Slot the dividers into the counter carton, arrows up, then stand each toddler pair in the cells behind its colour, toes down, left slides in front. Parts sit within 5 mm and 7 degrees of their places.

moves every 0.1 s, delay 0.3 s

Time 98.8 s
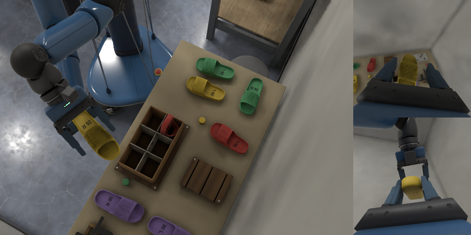C571 R441710322534413464426499433048e398766420 L453700306553560440426498433083e451701406

R518523502510498514500 L519512508481500499500
R518523502510498514500 L522514510482500497500
R518524503510498514500 L523515512482501495500
R517523504510498514500 L525516514483501492500
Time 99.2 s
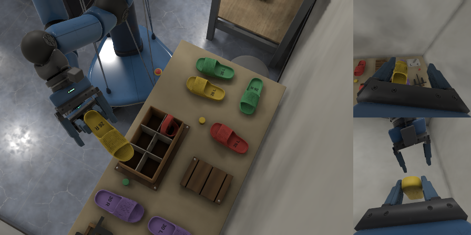C571 R448720324552428454429494430048e395770427 L455700310551546428426482436084e452720411

R517524504510498514500 L528518516484501490500
R516523503510498514500 L530520517485501489500
R517524503510497515500 L531522518487502487500
R517524504510497515500 L532523519489502485500
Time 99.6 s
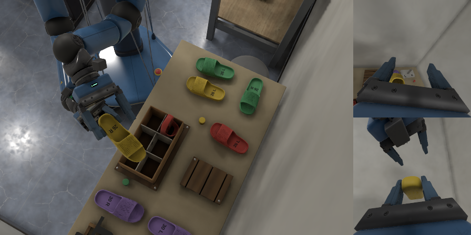C571 R456731324566448446433491426048e394773432 L465707315553521418423471443084e460744421

R516525504511498514500 L532524520490503485500
R516525504511498514500 L532525521492504484500
R515524504510498514500 L533526521494504483500
R515525504510498514500 L534528521496504483500
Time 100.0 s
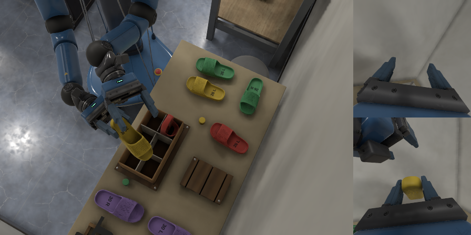C571 R463741326577472443438488422048e394774434 L478716323551495414416476451084e471762437

R515525504511498514500 L534529522498505483500
R514525504511498515500 L534530522500505483500
R514525504510498515500 L534530521502505484500
R514525505510498514500 L534532521504506485500
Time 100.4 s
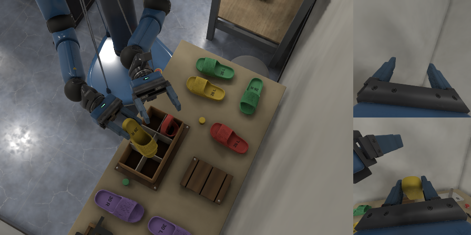C571 R470752328582498443443488419048e395773434 L493728333542475413409494458084e483774456

R513523505510498513500 L532531521505506486500
R510519504509498511500 L527526517506504490500
R508515503507499509500 L521521513506503493500
R507513503505499508500 L518517511505502494500
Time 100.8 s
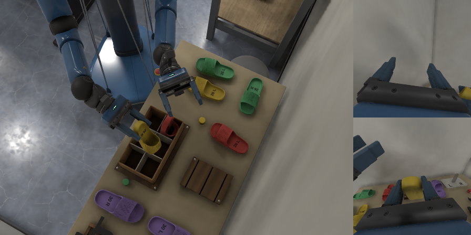C571 R476764329581525447448489415048e398772431 L508742342527469409408518466084e490779474

R507513503506498508500 L519519512506502494500
R509517503507498510500 L526527516509503494500
R510518504508499511500 L533533520512504493500
R508514504506499509500 L536536522514505494500
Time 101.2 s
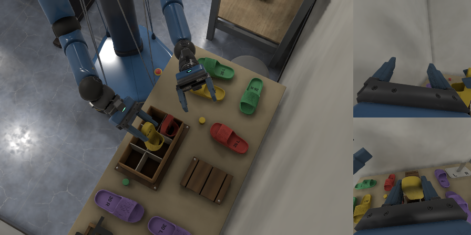C571 R480771331577542452451491413048e402770428 L518752349518474405409533474084e491779482

R504508503504499506500 L536536522515504496500
R502503502 L535536522516504497500
L534537521517504498500
L534536521518504500500
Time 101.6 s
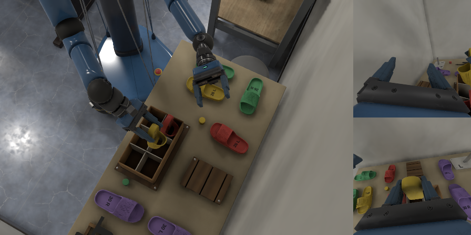C571 R484778332571558459454494411048e406767424 L532766357510489401412545486084e490780486

L534535521519504501500
L533534521519504503500
R500500500 L531532521518504504500
L528531520518503505500
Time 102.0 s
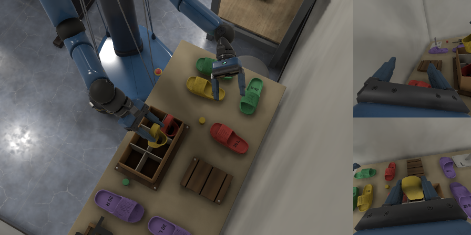C571 R484779333570560460455494411048e407766423 L547782367504514401413549503084e492780485

L526529519517503506500
L524526518517504507500
L523524517517504508500
L521523516516503509500
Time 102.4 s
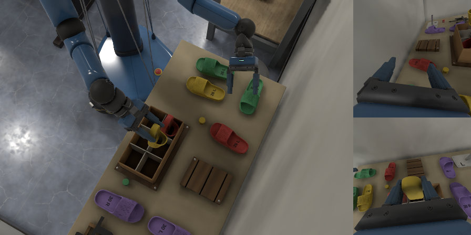C571 R484779333570560460455494411048e407766423 L561797376496540409411540521084e500779479

L519521515516503510500
L517519514515503510500
L514515513513503509500
L509510509509502506500
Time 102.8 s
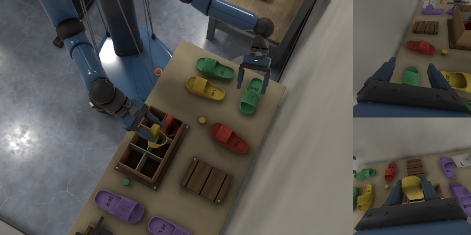C571 R484779333570560460455494411048e407766423 L571808383485560421408522534084e512775473

L504504505506501504500
L501502503
hold
hold
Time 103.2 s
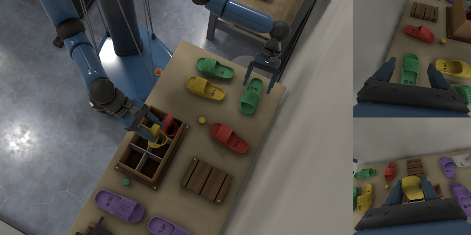C571 R484779333570560460455494411048e407766423 L577815389473571435408503540084e524771468

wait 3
L500499500
hold
hold
R500503500 L499502499
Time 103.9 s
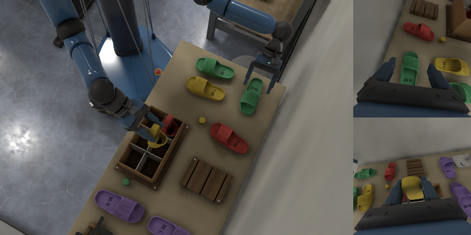C571 R484779333570560460455494411048e407766423 L577815389472572437408500540084e525770467

R500509500 L499505498
R500517500 L498508496
R500523500 L498511494500499500500
R500526500 L497513493
R500527500 L496514493
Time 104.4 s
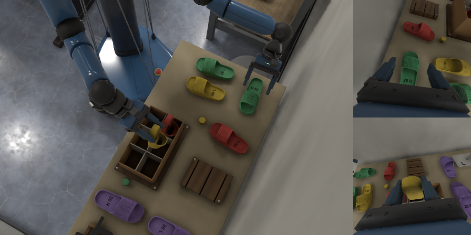C571 R484782333570560460455494411048e406766424 L577817389472572437408500540084e525770467

R500527500 L496514493500499500500
R500527500 L497514493
R500526500 L497514493
R500525500500499500500 L497514493
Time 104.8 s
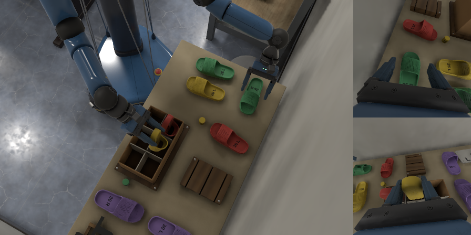C571 R484794332570560461455494411048e406767425 L576823386472572436408500539084e525769466

R499519500 L497514493500499500500
R499511500500500500514 L497513493
R500505501 L496513493
L497512494500499500487
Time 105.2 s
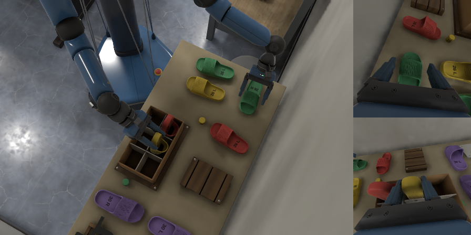C571 R484805332570560461455494411048e405768426 L574829382473572436408500539084e526769464

L498509496
L499505497
L499503498
hold
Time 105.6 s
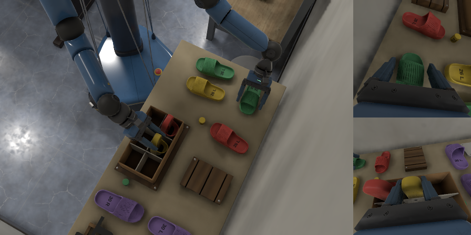C571 R484807332570560461455494411051e405768426 L573835379474572436407499538084e527767461

hold
L500499501500500500483
hold
R500499500500500500507
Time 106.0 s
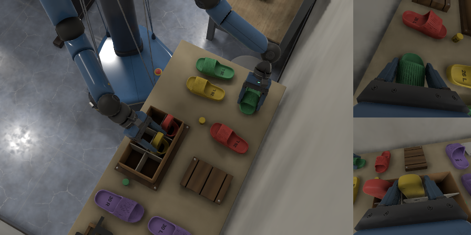C571 R484807332570560461455494411062e405768426 L573836379474572436407500537071e527767461

hold
hold
hold
hold
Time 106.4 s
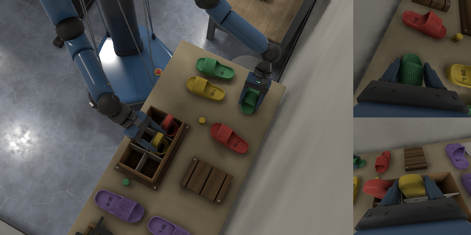C571 R484807332570560461455494411062e405768426 L573836379474572436407499537059e527767461

hold
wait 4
R496494502 L500492500
R491487505500500500507 L500483499499500499500
R486480509498499499500 L498473499498499499500
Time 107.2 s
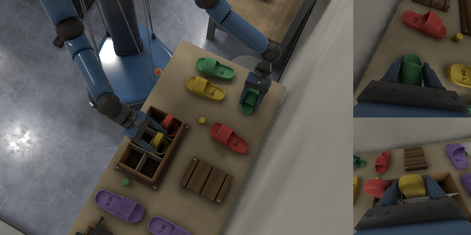C571 R484807332570560461455494411069e405768426 L573836379474572436407499537056e527767461

R483476513495497499500 L494468500496497499500
R483478515492494498500 L489470499492494499500
R486482516489491498500 L484476497489491499500
R489485516487490498500 L481480496487490500500
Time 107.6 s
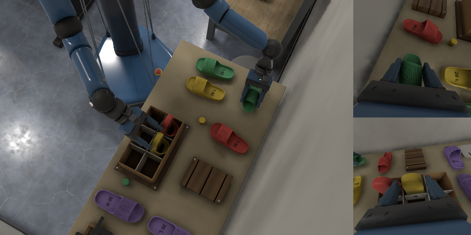C571 R480801335571559461456492410069e403770429 L572827378475571434407501536056e524769463

R489487515486490497500 L479481496486489502500
R490488516486489497500 L478480496485489504500
R490487516486489497500 L477480497486490505500
R489487516486490497500 L476480498486490507500
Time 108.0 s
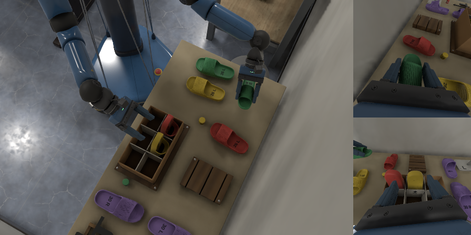C571 R474793342577550461468478408076e397774437 L565817377486559421403507523056e512775471

R489488517486490497500 L476480498486490508500
R490487517486489497500 L475479498487491509500
R490487517486489497500 L475479498488492510500
R489488517486489497500 L475480498488493511500
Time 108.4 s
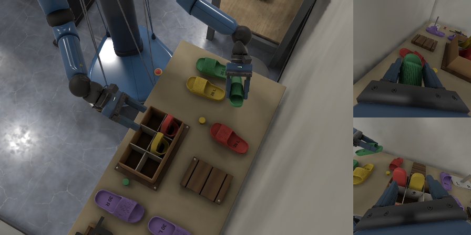C571 R469788349585538464481459411076e392777444 L555808376495540408400501506056e498779480

R489487517486490497500 L474481498488493512500
R490488517486490497500 L474481499488494513500
R489488517486489497500 L474481499489495514500
R489488518487489498500 L474481499490495515500
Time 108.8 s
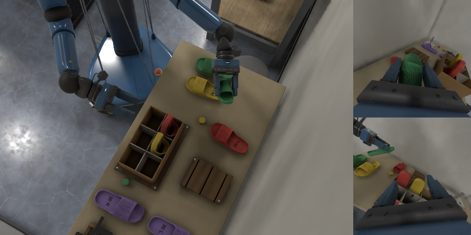C571 R464782357592527472493441420076e389778449 L544799375502522403401485494056e488780489

R489488518486489498500 L473482499490496515500
R489488517486489497500 L473482499491497515500
R489488517486490497500 L473482499492498515500
R489488518486490497500 L472484499492499516500
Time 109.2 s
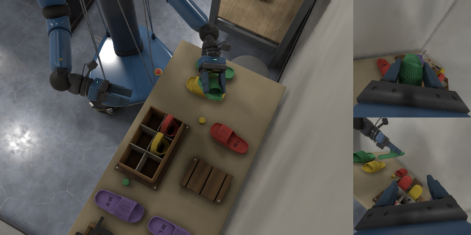C571 R460777365597519482502426433076e387779452 L532791374507508401408463490056e483779497

R489488518486489497500 L472485499493499517500
R488488518486489497500 L472485499494499517500
R488489518487489498500 L472486499495500517500
R488489518487489498500 L473486499495501517500
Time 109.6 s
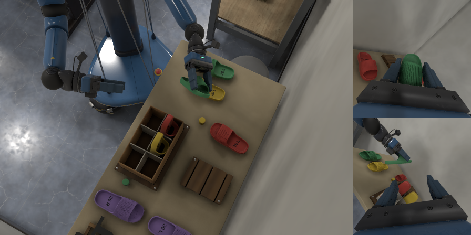C571 R454771372599512494507413452076e386779454 L520784374510497401420441493056e481778504

R488488517486490497500 L473488499496501518500
R489489517487490497500 L472488499497502518500
R490491516488490498500 L472488499498502518500
R492493512490493498500 L473489499499502518500
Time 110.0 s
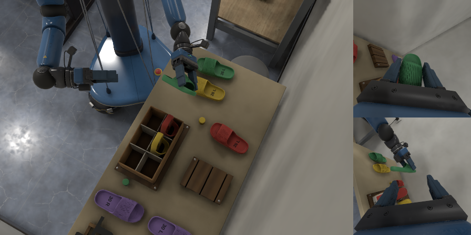C571 R449766380599508508510404473076e385779453 L508778374512493401438421498056e484777509

R495495508494495498500 L473490499500503518500
R498498504 L473490499501503517500
R499499501 L473491499502503517500
R500499500500500500500 L473492499503504517500
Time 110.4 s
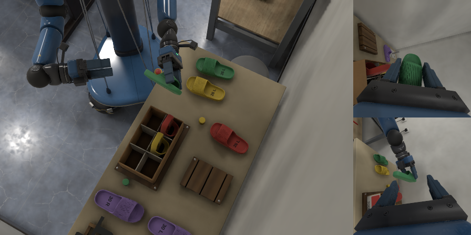C571 R445763386598507519509401490076e384779453 L496773373511494401462407502056e489777511

R500500500 L473492499504504517500
L474492499505504516500
L475493499505504515500
L481495500504503511500
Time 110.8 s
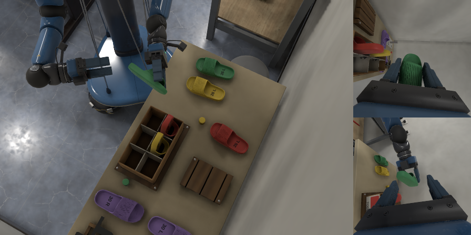C571 R445762387598507520508401491076e384779452 L484769373507500400488401499056e493777510

L487496500503503507500
hold
hold
L500500501
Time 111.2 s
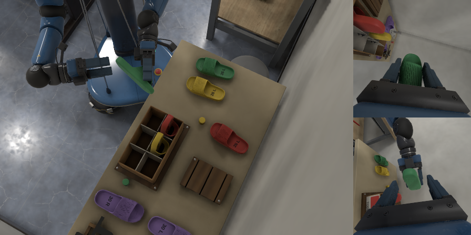C571 R445763387598507520508401491076e384779452 L475767372501507400507401493056e494777507

hold
hold
hold
R506500502
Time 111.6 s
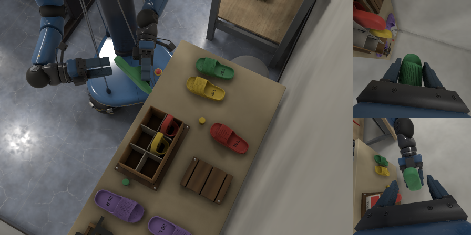C571 R445763387598507520508401491076e384779452 L474767372500508400509401492056e494778506

R514501504
R522502506499500499500
R526502507499500499486
R523502506
R516501504499500499500
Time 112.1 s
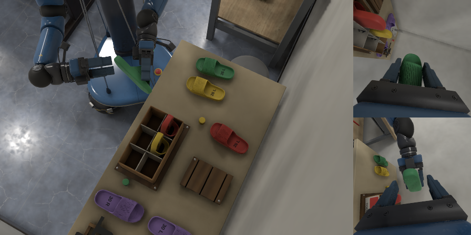C571 R447763387598506520508401491076e385779453 L474767372500508400509401492056e494778506

R508501502
R502500501
hold
R499499500500500500483
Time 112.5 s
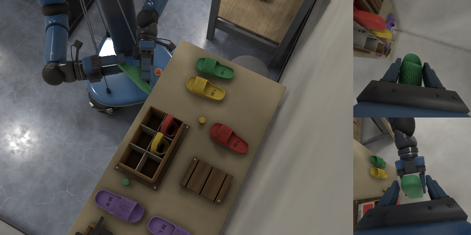C571 R457764390598505520507401493062e386779455 L474767372500508400509401492056e494778506

hold
hold
hold
R500500500 L500500500500500500521
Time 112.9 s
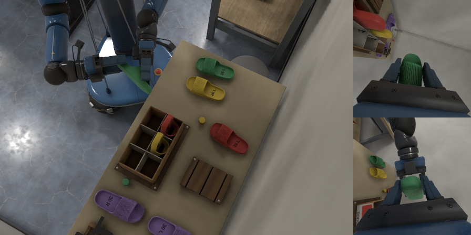C571 R458764390598505520507400493049e386779455 L474766372500508400509401492056e494778506

hold
hold
hold
hold
hold
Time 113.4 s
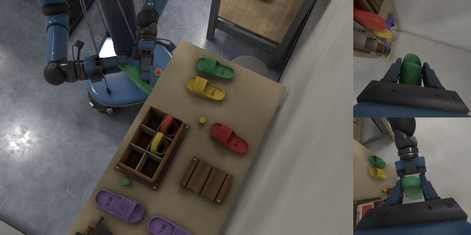C571 R458764390598505520507400493047e386779455 L474766372500508400509401492060e494778506

L500500501
R497499497501501500500 L500499507
R494499494503502501500 L501499514500499500508
R495499487506504501500 L504501519501498498500
R498498481510507502500 L508505518502497495500
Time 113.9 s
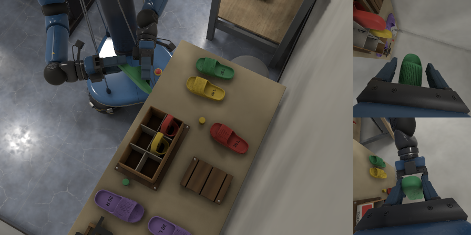C571 R458764390598505520507400493048e386779455 L474767372500508400509401492076e494778507

R503498476512509503500 L515510508504495491500
R507499473514511503500 L520515497506494488500
R508500472515511502500 L523517491507493486500
R508500472515511502500 L524518489507493486500
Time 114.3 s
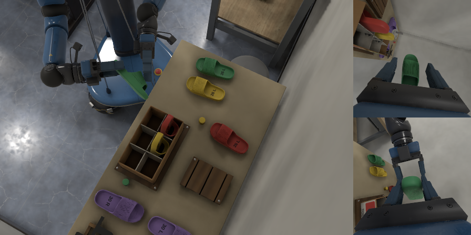C571 R456763385599506514508402483048e386779453 L476767379503510401505401491076e497776513

R508500473514511503500 L524518489508494486500
R507499474514511503500 L524518490509494486500
R507500474514511503500 L524518490509494487500
R507501473514511503500 L524518489509494487500
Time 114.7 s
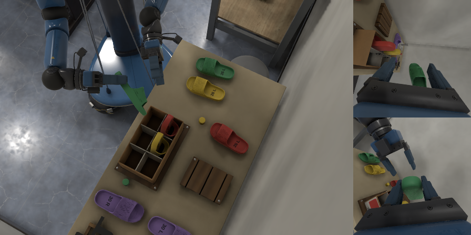C571 R459763373600508500507408460048e387778449 L485775377516517403487403481084e495777511

R508503473514511503500 L524518489510494487500
R507503473514511503500 L523518489511495487500
R507504473515511503500 L523519490512496488500
R507505474515511502500 L523518491512496488500
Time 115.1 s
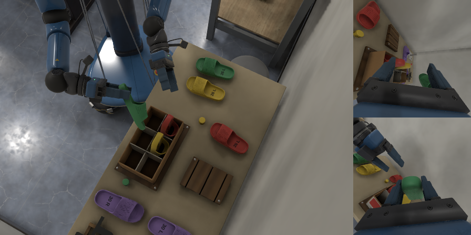C571 R462764361598514486503419441048e388777444 L496783372528526408470411466084e492778504

R507506475514511502500 L524518491512496488500
R506507475514511503500 L524518490513496489500
R506508475514510503500 L523518490514497490500
R506508475514511503500 L522518490514498490500
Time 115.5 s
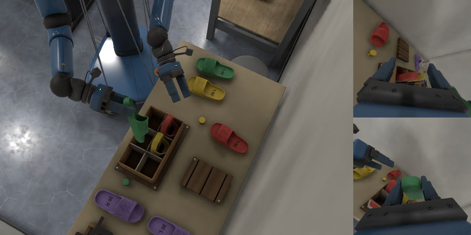C571 R466766349594523474495435424048e391775438 L506791367540535415457425449084e490779496

R506509475514511503500 L523518491514498490500
R506509476515511503500 L522517491515498490500
R506509476515511503500 L522517491515498491500
R506510476514511503500 L521517492515499492500
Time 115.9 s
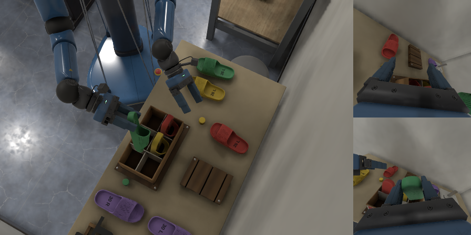C571 R469769338588533466484452413048e394772431 L517799363550544425449445434084e489780486

R506511477514511503500 L521517492515499493500
R506510477514510503500 L520516492516500494500
R505509478514510503500 L519515493516500495500
R505509480513510503500 L517514494514500495500
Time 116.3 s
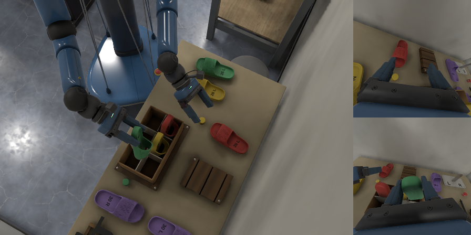C571 R471774327580545461471472408048e399768423 L527807359559552438444470423084e490779475

R504507485509507502500 L513510495511500496500
R502503491506505501500 L508506497507500498500
R500501497 L503502499
L501500501501500500500
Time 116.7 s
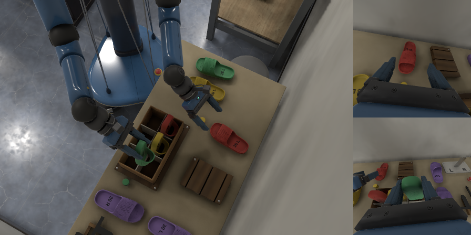C571 R474778317572557460458490410048e404761413 L535814355564559451443493418084e491777464

hold
hold
hold
hold
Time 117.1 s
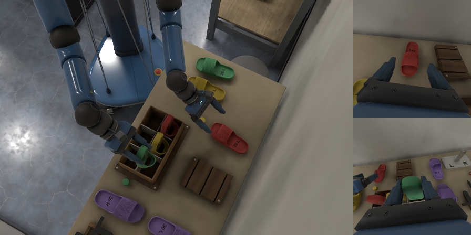C571 R475779314569560460454494411048e405758411 L537816355565561455443500418084e492776461

hold
hold
R500501500 L501501499
R500505499 L502504498
R501512499 L505508497
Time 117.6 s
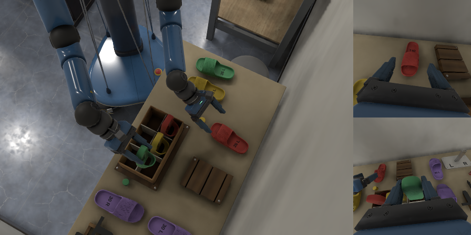C571 R475779314569560460454494411048e405759411 L538816355565562455443500418084e492776461

R501518499500499499500 L507511495
R501524499 L508513494
R500529499 L508514495
R500531501 L508513495
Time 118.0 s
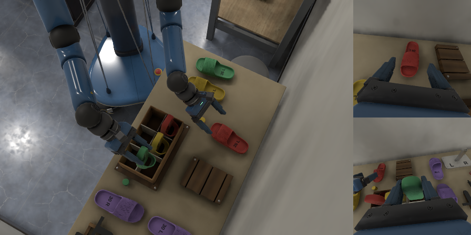C571 R475782314569560460454494411048e405759411 L539818354565562455443500418084e492775460

R500530501 L508513494
R500529501 L508513494
R500527500 L509513494
R500521500 L508514495500501500500
